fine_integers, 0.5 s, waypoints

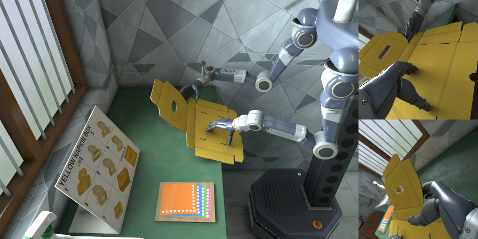R 624 -118 911, -1 99 -14, 99 -1 -14, 68, tips 15 7 125, 20 91 125, 4 88 125, -12 88 121, -27 88 110. L 472 66 816, 29 -5 -95, -72 65 -26, 96, tips 15 9 124, 21 -105 124, 4 -107 124, -13 -107 122, -28 -104 102. Base. Camera 560 1091 1730, 8 -78 -62, -100 -6 -6
62377,-11761,91080,-13763,-12034,-10370,6771,1498,657,12472,2035,9082,12469,403,8776,12543,-1239,8764,12148,-2725,8794,10959,47216,6608,81558,-11984,26210,-2489,9600,1460,932,12389,2101,-10550,12393,409,-10659,12447,-1253,-10689,12155,-2813,-10438,10222,0,0,0

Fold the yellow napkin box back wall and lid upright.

59348,-11327,89711,-13186,-13026,-11360,6429,1510,642,12472,2142,8384,12610,411,8818,12544,-1244,8758,12173,-2755,8946,10866,47489,6608,80145,-13260,28720,-556,9600,1553,1057,12340,2112,-10566,12424,382,-10747,12560,-1256,-10690,12154,-2815,-10436,10223,-8,10,-1
